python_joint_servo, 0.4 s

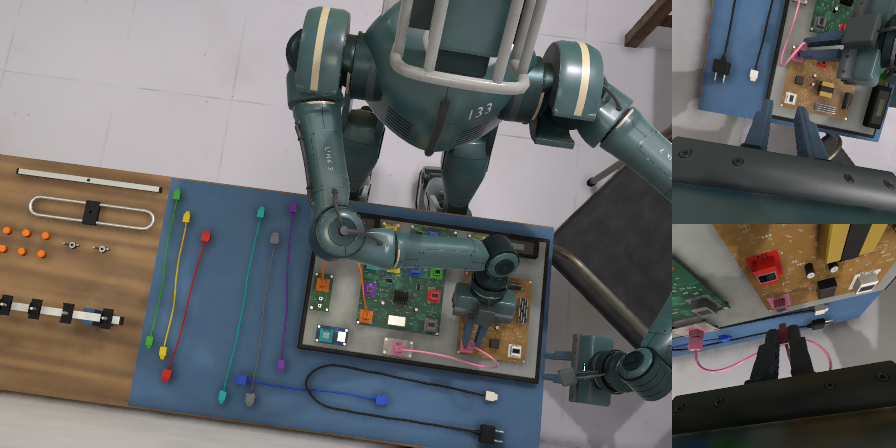R joints 85 -12 -104 84 -137 86 105, 473 147 79, 69 0 -72, 1 100 0, 13. L joints 100 56 -92 85 115 -85 120, 508 267 204, 0 -39 -92, -100 -1 0, 26. Torso joints 316. Base. Camera 565 -121 1420, -21 -2 -98, -15 99 1
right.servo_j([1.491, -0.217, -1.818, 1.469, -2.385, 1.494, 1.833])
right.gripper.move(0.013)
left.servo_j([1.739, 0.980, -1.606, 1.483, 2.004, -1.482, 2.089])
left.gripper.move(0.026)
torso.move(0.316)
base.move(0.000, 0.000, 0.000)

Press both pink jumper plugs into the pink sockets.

right.servo_j([1.460, -0.227, -1.850, 1.452, -2.419, 1.476, 1.856])
right.gripper.move(0.000)
